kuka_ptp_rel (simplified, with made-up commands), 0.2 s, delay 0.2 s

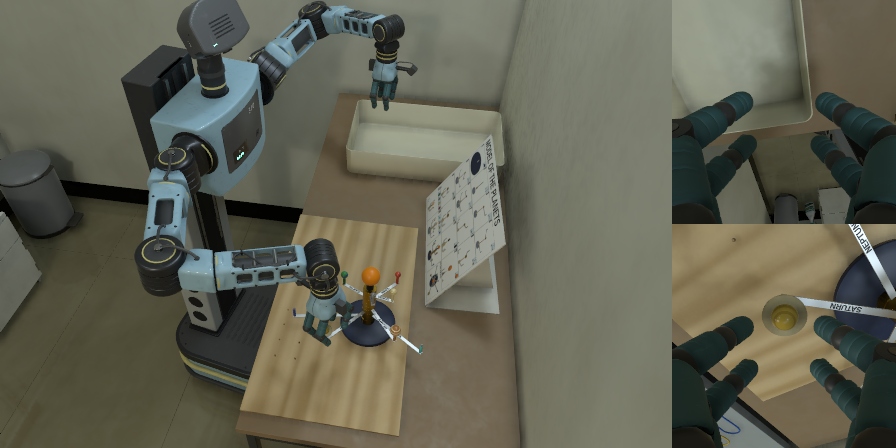R joints 91 70 -95 101 86 -83 -38, 485 -359 134, 8 -3 -100, 35 94 0, 41, tips 19 -29 131, 19 29 131, -19 28 131, -19 -29 131. L joints 146 81 -128 114 104 -103 122, 387 370 272, 0 0 -100, 0 -100 0, 43, tips 19 30 131, 19 -29 131, -19 -29 131, -19 29 131. Torso joints 667. Base. Camera 738 -1008 1175, -24 66 -71, 94 34 0

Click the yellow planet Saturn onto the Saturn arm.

R: GRIP(14.6)
R: SET_thumb({thumb_x 0.0, thumb_y 2.3, thumb_z 0.1})
R: SET_index({index_x 0.0, index_y -0.4, index_z 0.2})
R: SET_middle({middle_x 0.0, middle_y -0.3, middle_z 0.2})
R: SET_ring({ring_x 0.0, ring_y 0.7, ring_z 0.2})
L: GRIP(42.9)
